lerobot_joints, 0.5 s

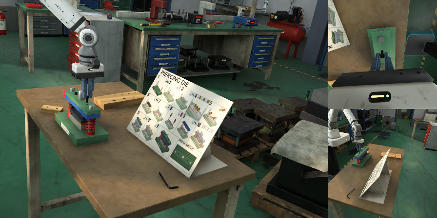R joints 21 37 95 0 47 -117, 593 -205 179, 0 -1 -100, -99 -10 0, 12. Torso joints 608. Base. Camera 224 -1428 652, 47 80 -37, 88 -46 11
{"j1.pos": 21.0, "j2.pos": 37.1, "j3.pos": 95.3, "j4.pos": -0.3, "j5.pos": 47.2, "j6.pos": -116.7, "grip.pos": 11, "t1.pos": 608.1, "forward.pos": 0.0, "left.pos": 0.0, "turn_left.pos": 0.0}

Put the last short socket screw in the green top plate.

{"j1.pos": 20.5, "j2.pos": 37.9, "j3.pos": 95.7, "j4.pos": -1.8, "j5.pos": 45.7, "j6.pos": -115.2, "grip.pos": 0, "t1.pos": 608.1, "forward.pos": 0.0, "left.pos": 0.0, "turn_left.pos": 0.0}
